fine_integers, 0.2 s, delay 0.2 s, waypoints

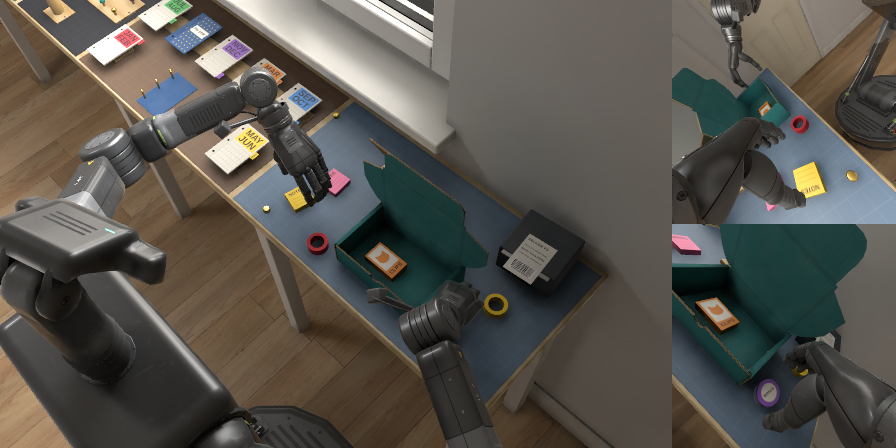R 452 -151 890, 0 0 -100, 97 26 0, 81, tips 15 -1 125, 21 95 125, 4 95 125, -13 95 122, -28 96 107. L 466 258 906, 1 1 -100, 12 99 1, 84, tips 15 3 125, 21 -96 126, 4 -96 125, -12 -96 122, -28 -97 106. Base. Camera 46 -438 2007, 31 44 -84, 72 -69 -9
45211,-15057,89045,-19099,-24913,24,8054,1503,-94,12467,2095,9456,12548,383,9464,12534,-1251,9537,12171,-2793,9575,10669,46587,25829,90619,1812,31311,107,8402,1452,297,12457,2085,-9577,12571,397,-9632,12525,-1248,-9648,12198,-2780,-9736,10598,0,0,0

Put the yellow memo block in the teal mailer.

45199,-15064,89045,-19173,-24896,9,8006,1509,-84,12470,2092,9476,12545,388,9484,12534,-1246,9572,12164,-2769,9563,10738,46758,27798,88722,3785,31158,29,8387,1462,239,12456,2081,-9530,12562,401,-9565,12523,-1246,-9667,12196,-2723,-9683,10626,-13,-22,0
